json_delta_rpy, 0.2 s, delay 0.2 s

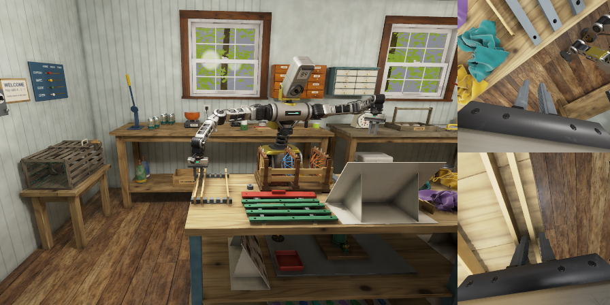R 329 -675 861, 0 0 -100, -20 -98 0, 22. L 360 431 1092, 0 0 -100, -87 -50 0, 19. Base. Camera 1643 -830 1403, -93 23 -28, 24 97 1

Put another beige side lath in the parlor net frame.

{"right": {"position": {"x": 0.2, "y": 0.0, "z": 3.9}, "grip": 0.00}}
